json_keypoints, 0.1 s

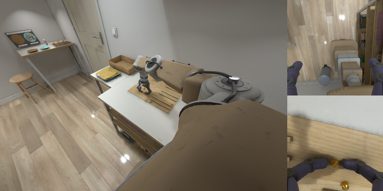R 457 -529 4, 0 0 -100, 98 22 0, 25, tips 0 -21 129, 0 20 130. L 384 142 410, 0 0 -100, 0 -100 0, 126, tips 0 75 146, 0 -74 147. Base. Head -50 45. Camera 73 -64 584, 45 -54 -71, -77 -64 0
{"right": {"points": [456.9, -528.6, 123.8, 435.1, -533.7, 3.8, 478.6, -523.9, 3.8], "thumb": [0.0, -21.1, 129.5], "index": [0.0, 20.2, 129.9]}, "left": {"points": [383.9, 142.3, 530.3, 383.8, 69.4, 410.2, 383.8, 215.5, 410.4], "thumb": [0.0, 74.6, 146.0], "index": [0.0, -74.0, 146.6]}, "base": [0.0, 0.0, 0.000], "head": [-0.874, 0.785]}

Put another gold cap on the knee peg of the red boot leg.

{"right": {"points": [456.6, -528.6, 122.9, 439.2, -532.7, 2.9, 473.8, -524.9, 2.8], "thumb": [0.0, -16.5, 129.5], "index": [0.0, 15.7, 130.0]}, "left": {"points": [384.4, 142.3, 530.1, 384.2, 69.5, 410.0, 384.2, 215.6, 410.2]}, "base": [-0.1, 0.0, 0.000], "head": [-0.871, 0.785]}
